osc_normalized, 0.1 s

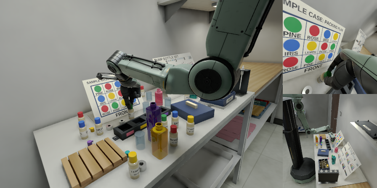R 557 185 81, 0 0 -100, 83 -55 1, 7, tips 19 37 148, 21 74 150, 8 52 87, -13 49 77. Base. Camera -135 324 378, 91 -26 -33, -30 -95 -7

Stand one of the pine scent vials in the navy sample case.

[0.000, 0.000, 0.037, 0.000, 0.000, 0.000, 1.00, 0.000, 0.000, 0.000, 0.000, 0.000, 0.000, 0.000, -0.001, -0.011, 0.000, 0.000, -0.007, 0.000, 0.000, 0.000]
